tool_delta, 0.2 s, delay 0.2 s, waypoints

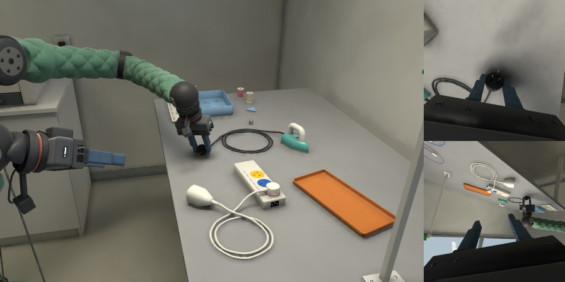R -194 345 596, 70 44 56, -71 40 58, 60. L -35 583 1087, 24 96 17, -92 16 36, 36. Camera 610, 0 46 89, 100 0 0

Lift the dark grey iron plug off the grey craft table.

R514512545489528489500 L527486464500500498490
